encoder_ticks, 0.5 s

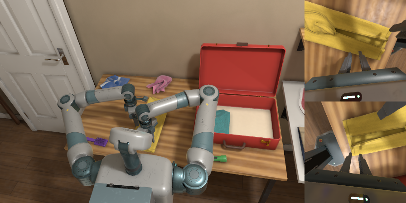R joints 98 12 -88 127 99 -89 54, 382 18 833, -1 -2 -100, 87 -49 0, 27. L joints 94 35 -85 116 97 -94 8, 521 124 841, -1 -2 -100, -96 -27 1, 28. Torso joints 523. Base. Camera -439 -251 2050, 67 18 -72, 14 -98 -11
3169,2183,1042,3490,3178,1039,2667,27,3122,2442,1080,3371,3149,981,2136,28,523,0,0,2048

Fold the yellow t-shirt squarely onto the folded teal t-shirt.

3145,2193,1041,3507,3149,1039,2497,27,3115,2460,1074,3531,3150,984,2092,28,521,0,0,2048
